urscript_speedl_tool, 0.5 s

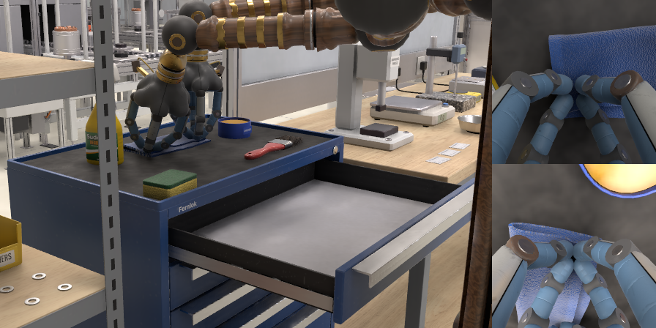R -120 372 1629, 0 100 0, 25 1 -97, 8, tips 0 -14 178, 12 0 178, -1 14 178, -13 0 178. L -220 370 1504, -30 90 30, 1 -31 95, 11, tips 0 16 179, 16 0 178, 0 -15 178, -16 2 178. Camera 1356, 0 27 96, 100 -1 0

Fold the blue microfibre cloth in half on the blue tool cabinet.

speedl(in_tool([-0.011, -0.001, -0.071, 0.00, 0.00, 0.00]), a=5) # right
rq_move(121) # right
set_thumb([0.000, -0.097, 0.003]) # right
set_index([0.100, 0.000, 0.001]) # right
set_middle([0.000, 0.103, 0.002]) # right
set_ring([-0.098, 0.000, 0.002]) # right
speedl(in_tool([-0.008, -0.006, -0.095, 0.07, -0.07, 0.00]), a=5) # left
rq_move(175) # left
set_thumb([0.000, 0.043, 0.001]) # left
set_index([0.043, 0.000, 0.000]) # left
set_middle([-0.001, -0.054, -0.005]) # left
set_ring([-0.051, -0.001, -0.003]) # left
